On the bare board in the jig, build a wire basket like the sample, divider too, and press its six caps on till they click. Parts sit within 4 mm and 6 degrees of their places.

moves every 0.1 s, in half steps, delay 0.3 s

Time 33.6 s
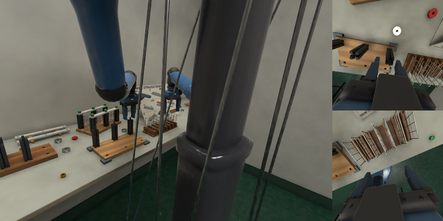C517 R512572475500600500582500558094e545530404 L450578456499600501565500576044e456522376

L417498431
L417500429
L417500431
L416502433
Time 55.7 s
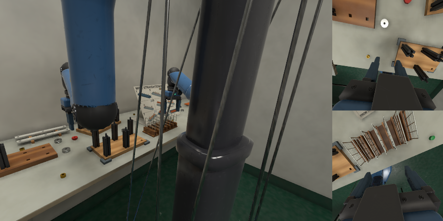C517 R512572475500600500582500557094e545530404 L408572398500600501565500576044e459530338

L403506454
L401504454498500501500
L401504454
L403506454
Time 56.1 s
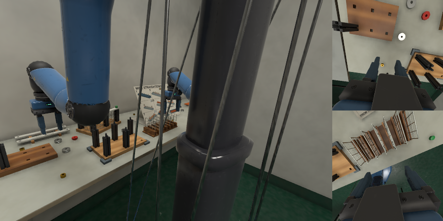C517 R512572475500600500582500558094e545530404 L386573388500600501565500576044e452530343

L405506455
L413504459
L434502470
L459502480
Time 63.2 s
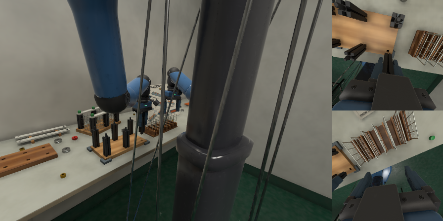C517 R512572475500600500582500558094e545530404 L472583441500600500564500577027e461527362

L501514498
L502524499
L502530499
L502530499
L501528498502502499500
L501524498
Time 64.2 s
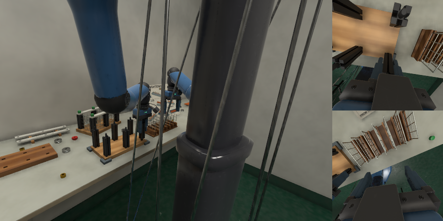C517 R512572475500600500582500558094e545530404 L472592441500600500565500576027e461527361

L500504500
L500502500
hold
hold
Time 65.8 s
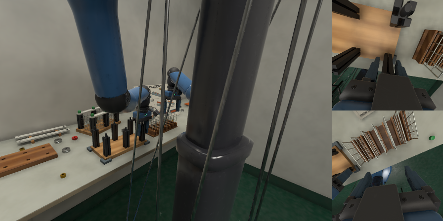C517 R511572475500600500582500558094e545530404 L472595441500600500565500576044e461527362

R422514488500482500460 L495422497
R422522488500482500462 L492438494
R427530489501482502500 L489458489
R433534489501484502500 L486476487
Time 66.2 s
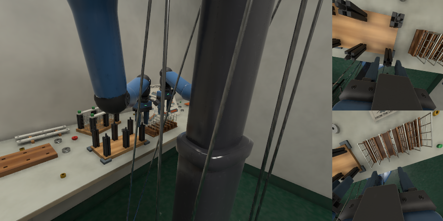C517 R499573473501600500575500566054e542530407 L472580441500600501565500576044e461527361

R452528492500488500500 L486490487
R470516496501492502500 L487496489
R485508498 L489500490
L492500492
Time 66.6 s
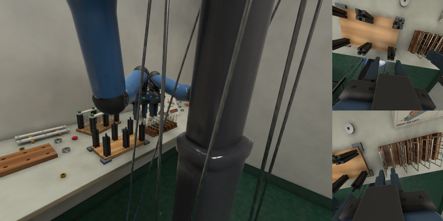C517 R483580471501600500566499575019e537529411 L469572438500600500565500576044e461528360

R500500500500500500500 L495500495
R502498499 L497500497
hold
hold
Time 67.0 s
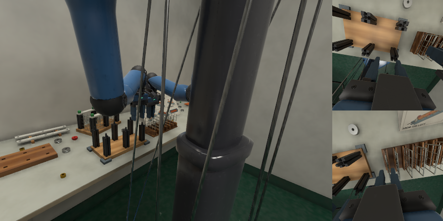C517 R480581471500600500564500577019e535529412 L467572436500600500565500576044e460528358

R500500500
hold
R500502500
R500508500
R500518500
R500536500
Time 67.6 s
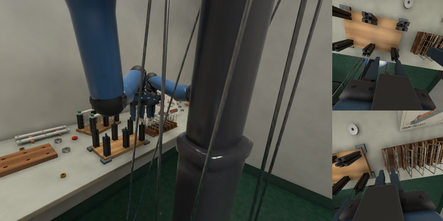C517 R480581471500600500564500577019e535529412 L467572436500600500565500576044e460528358

R500550500
R500554500
R498550501
R498536501
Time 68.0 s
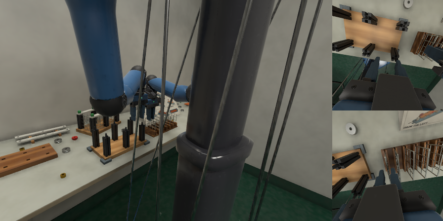C517 R480584471500600500564500577019e535529412 L467572436500600500565500576044e460528358

R500520500499498502481
R500510500
R501504498500500500500
hold
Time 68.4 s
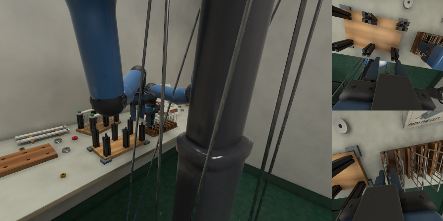C517 R480597471500600500564500577019e535528413 L467572436500600500565500576044e460528358

R500500500
hold
R500500500
hold
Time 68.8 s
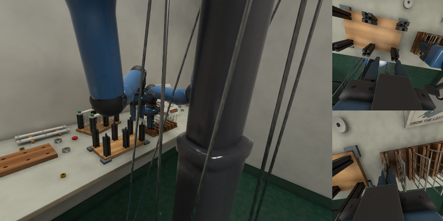C517 R480598471500600500564501577007e535528413 L467572436500600500565500576044e460528358

hold
R500484500 L500496500
R500462500 L500490500
R500434500 L497486497
R499412498 L490484494
R499404498 L477486485
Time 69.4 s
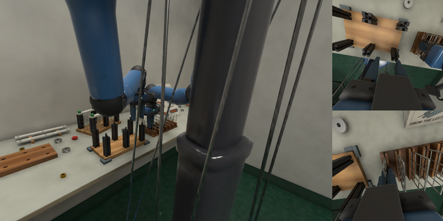C517 R480597471500600500564501577006e535528413 L467572436500600500565500576044e460528358

R497404495 L464488474
R488416487 L445492463
R479432475 L430494455
R467452461500500500500 L420498447
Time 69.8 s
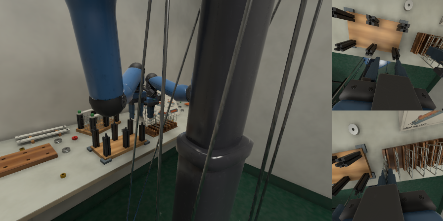C517 R480579471499600500564500577006e535529413 L464569435500600500565500576044e459528357

R458468451501500502500 L415500444
R453484446 L414500442498500501500
R454496446 L414500442
R461502455498502501500 L412500443
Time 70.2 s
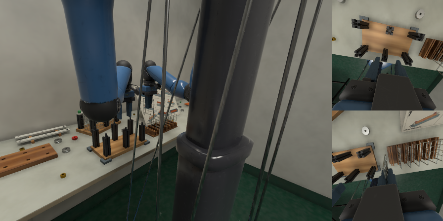C517 R476564465499600500564500577006e533528413 L450567425500600500565500576044e457530348

R469504463498502499500 L412500443
R478506473 L411500445
R485510481 L411500445
R491510490 L412500443
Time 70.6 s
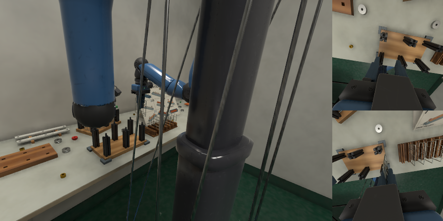C517 R466562454499600500564500576006e530528411 L430567412501600500565500576044e458530340

R497510497 L414500442
R499508498 L420500447
R502504499 L426500454
R500502500 L438500463
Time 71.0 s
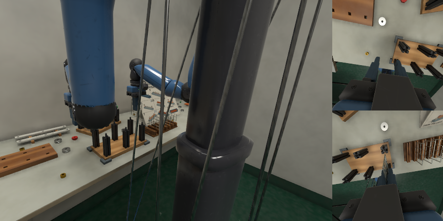C517 R462564449500600500565500576006e529528411 L411567400501600500565499576044e458530339

L453500471
L468500482
L480500489
L492498494
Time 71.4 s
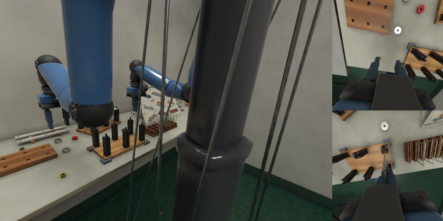C517 R462566449500600499565501576006e529528411 L395567389501600500565500576044e455530341

hold
hold
L500500500
hold
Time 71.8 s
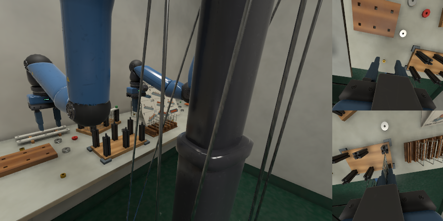C517 R462566449500600500565500576006e529528411 L390567386500600500565500576044e453530342

hold
R502502499
R502504499
R500508500
R500514500502498499500
R501520498
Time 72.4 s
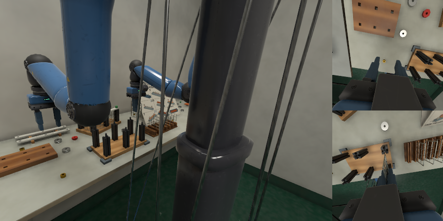C517 R462566449500600500565500576006e529528411 L390567386500600500565500576044e453530342

R499526498
R500530500
R500538500
R500548500
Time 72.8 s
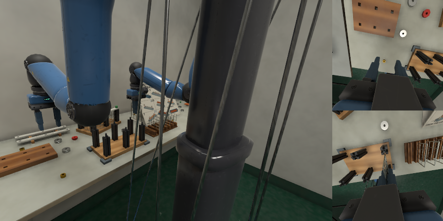C517 R462568449500600500564500577006e530528410 L390567386500600500565500576044e453530342

R500560500
R502568499
R502564499
R500554500
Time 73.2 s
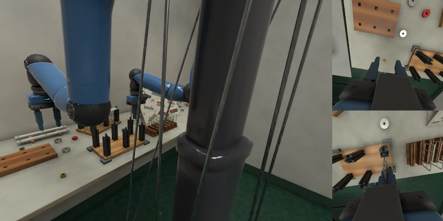C517 R462578449500600500564500577006e531528409 L390567386500600500565500576044e453530342

R500538500
R500522500
R500512500
R500506500
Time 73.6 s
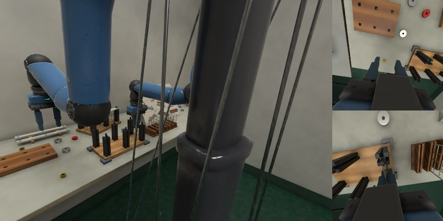C517 R462591449500600500564500577006e531528409 L390567386500600500565500576044e453530342

hold
hold
R500502500500500500514
R500502500500500500513
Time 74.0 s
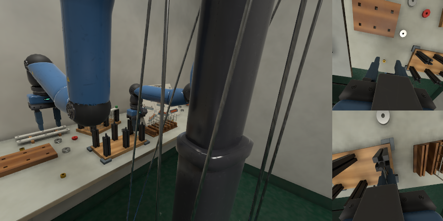C517 R462595449500600500564500577006e531528409 L390567386500600500565500576044e453530342

hold
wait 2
R500498500
hold
hold
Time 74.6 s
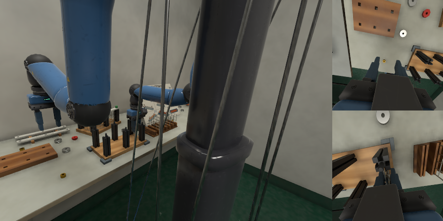C517 R462596449500600500564500577019e531528409 L390567386500600500565500576044e453530342

hold
R500484500
R500464500
R502440501
R505422503
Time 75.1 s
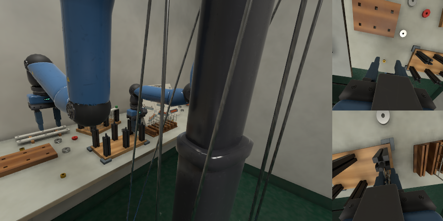C517 R462595449500600500564500577019e531528409 L390567386500600500565500576044e453530342

R509424510
R515436519
R524454529
R531470537
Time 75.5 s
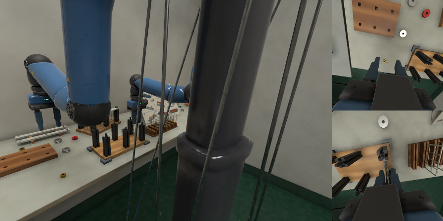C517 R463581450500600500564500577019e532528409 L390567386500600500565500576044e453530342

R539488544
R544502550500500500500
R548514556
R551524559
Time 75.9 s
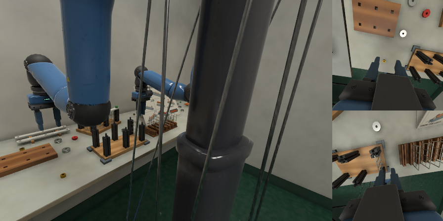C517 R467573455500600500564500577019e532528410 L390567386500600500565500576044e453530342

R551530559
R546532556
R534526543
R522516527
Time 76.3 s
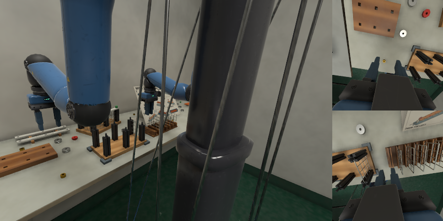C517 R479576469500600500564501577019e535528412 L390567386500600500565500576044e453530342

R511506511
hold
R499500498
hold
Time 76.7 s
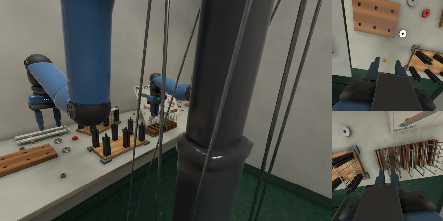C517 R486581478500600500564500577019e536528415 L390567386500600499565500576044e453530342

hold
hold
R500508500
R500520500
R500536500
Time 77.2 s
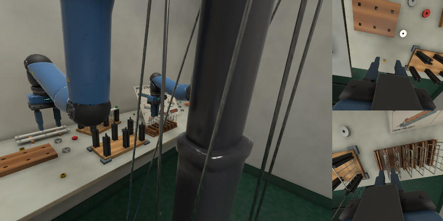C517 R486581477500600500564500577019e536528414 L390567386500600500565500576044e453530342

R500550500
R499554498
R499550498
R500536500
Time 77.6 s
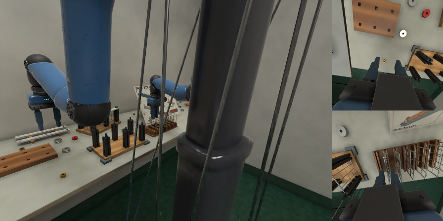C517 R486586477500600500564500577019e536528414 L390567386500600500565500576044e453530342

R500520500500500500481
R500510500
R500504500
hold
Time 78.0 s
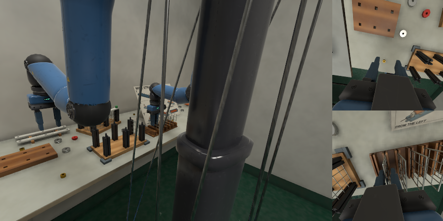C517 R486597477500600500564500577019e535528415 L390567386500600500565500576044e453530342

hold
hold
hold
hold
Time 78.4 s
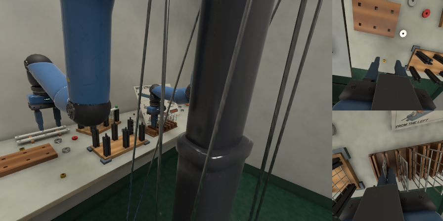C517 R486598477500600500564500577007e535528415 L390567386500600500565500576044e453530342

R502480499
R502456499
R499426498
R499404498
R499396498
R498402494498496499500
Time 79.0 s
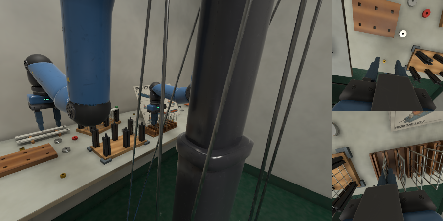C517 R486595477500600500564500577006e536528414 L390567386500600499565500576044e453530342

R495418489498488499500
R491438482500482500500
R487460474502476501500
R483480467502468501500
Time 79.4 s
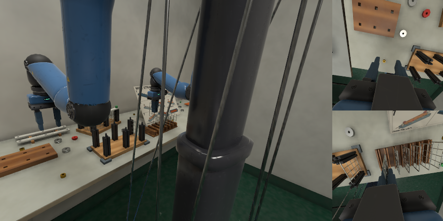C517 R486574477500600500564500577006e535528415 L390567386500600500565500576044e453530342

R482492463502464501500
R481498461501462502500
R481500460500462500500
R481500461500462500500
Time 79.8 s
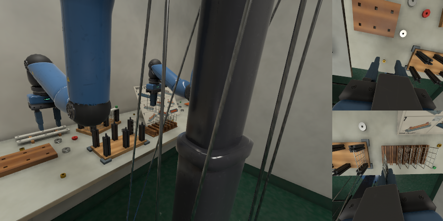C517 R483562471499600501548499588006e535528414 L390567386500600499565500576044e453530342

R481500461500462500500
R481500460500462500500
R481500460500462500500
R481498460501462502500
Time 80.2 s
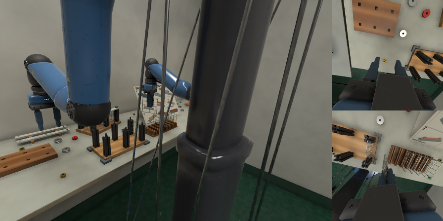C517 R479562463498600502520499598006e536529410 L390567386500600499565500576044e453530342

R481498461501462502500
R481500461500462500500
R481500460500462500500
R481500460502462499500
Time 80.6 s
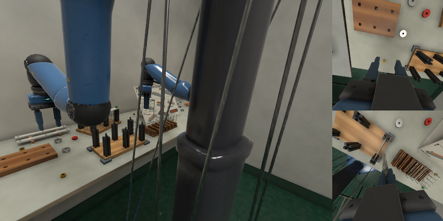C517 R475562454498600502491498600006e537529408 L390567386500600499565500576044e453530342

R481500461502462499500
R481498461500462500500
R481498461500462500500
R481500461500464500500
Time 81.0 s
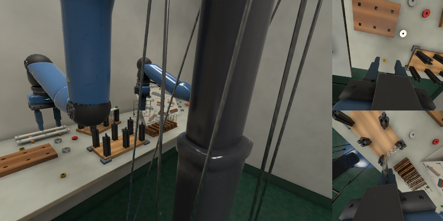C517 R470562445497600502462497592006e538529406 L390567386500600499565500576044e453530342

R482502465499468498500
R486504471499472498500
R490506478498478499500
R494508485498486499500
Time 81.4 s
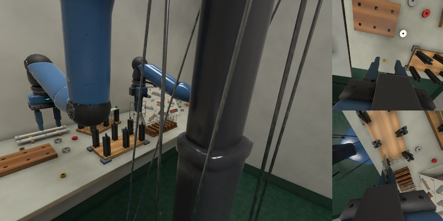C517 R466562436497600502437497578006e537529405 L390567386500600499565500576044e453530342

R498510492499492498500
R499510496499496496500
R499508498
R500504500
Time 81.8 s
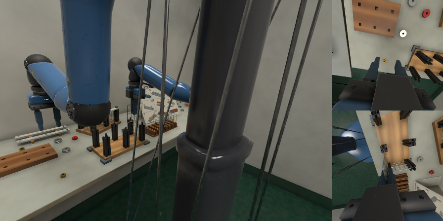C517 R464564431499600500425499566006e536529404 L390567386500600500565500576044e453530342

R502502499
hold
hold
R500500500
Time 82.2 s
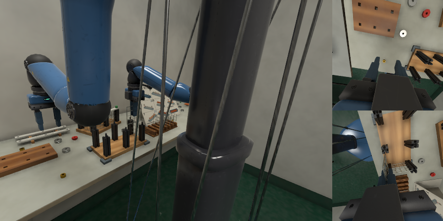C517 R464565431500600500423500564006e536529404 L390567386500600500565500576044e453530342

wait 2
R500500500
R500502500
R500506500501500502500
R501510502
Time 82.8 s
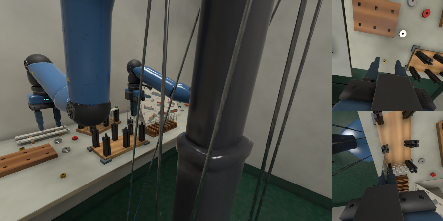C517 R464566431500600500424500564006e536529404 L390567386500600500565500576044e453530342

R501516502
R500522500
R500526500
R500530500
